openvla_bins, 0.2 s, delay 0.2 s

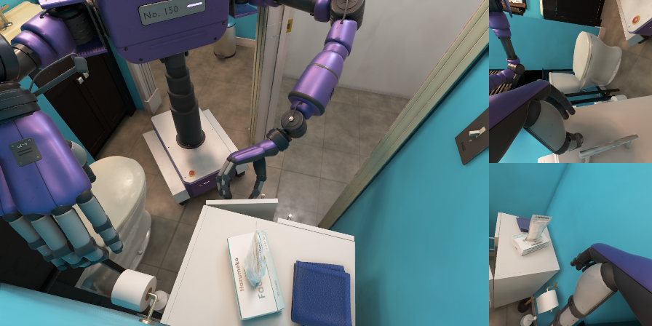R -331 105 573, -4 57 82, 52 71 -47, 168, tips 26 -19 216, 37 182 218, 7 183 219, -22 184 213, -49 181 180. L -16 127 970, -16 98 10, 98 17 -6, 60, tips 26 -39 218, 37 -125 220, 7 -125 219, -22 -126 212, -48 -129 191. Camera 1186, 3 -57 -82

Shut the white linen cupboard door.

128 128 128 128 128 128 255 128 128 128 128 128 128 128 128 128 128 128 128 128 128 128 131 134 124 128 132 133 91 128 128 128 128 128 128 128 128 128 128 128 128 128 128 128
